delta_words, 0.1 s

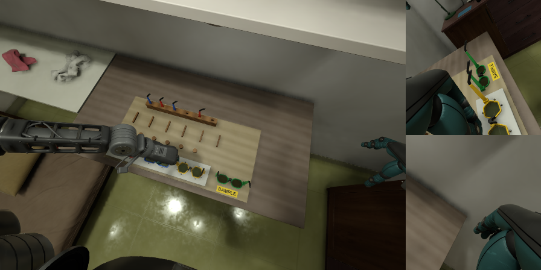R 477 480 99, 0 100 0, 30 0 96, 96, tips 15 -12 123, 21 106 124, 4 106 125, -13 107 122. L -127 653 136, 0 100 0, -99 0 10, 0, tips 15 -41 124, 17 -50 125, 6 -44 69, -10 -41 61. Base. Head 17 69. Camera 821, 0 93 36, 100 0 0

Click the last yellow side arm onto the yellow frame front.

R right 0t500500500 L down 6 away 3 tipaway 0 open 1t501494498i501506498m500500500r500500500
